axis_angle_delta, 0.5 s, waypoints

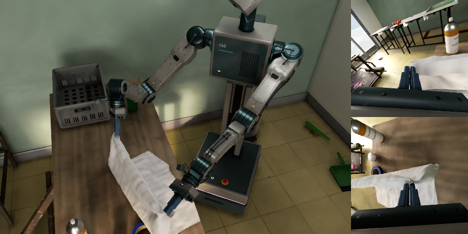R 687 -413 241, 48 15 -86, -59 -67 -45, 2. L 960 -47 223, 91 -30 -30, -41 -79 -45, 2. Camera 1558 217 1298, -68 -27 -68, -37 93 0

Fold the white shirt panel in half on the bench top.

right position: -6.5 4.9 -7.9; rotation: -0.77 0.62 -0.15 7.3; gripper: 0.5
left position: -6.1 4.4 -7.2; rotation: 0.07 0.99 -0.11 16.0; gripper: 0.5
